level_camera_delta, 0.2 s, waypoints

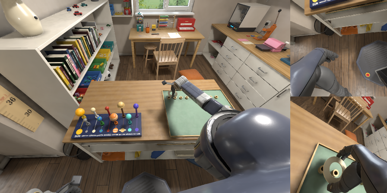R 227 642 617, 0 100 0, 19 0 98, 73, tips 15 1 124, 24 89 125, 6 89 125, -10 42 58, -22 41 52. L -261 592 -36, 31 85 -43, 50 -53 -68, 96, tips 15 12 123, 21 -106 124, 4 -106 125, -13 -107 122, -28 -104 102. Base. Head -26 48. Camera 728, 0 74 67, 100 0 0

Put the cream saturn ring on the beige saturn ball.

R469487486500493501485t500508500i500496500m500496499r500499501l501499500 L500500500 B500500500 E500500
